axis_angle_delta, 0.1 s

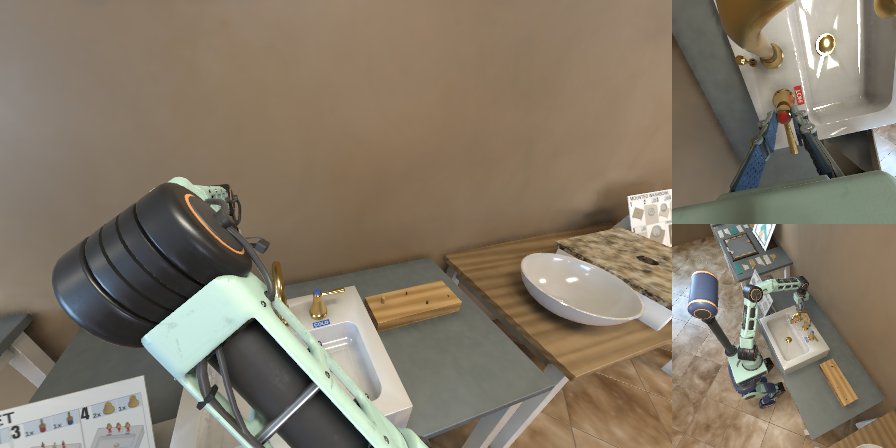R 518 221 267, 0 0 -100, -100 0 0, 25. Base. Camera 7 110 763, 83 -24 -51, -28 -96 0

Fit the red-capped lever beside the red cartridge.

position: 0.0 0.0 -0.4; rotation: 0.85 -0.53 -0.02 0.8; gripper: 0.0
base: 0.0 0.0 0.0
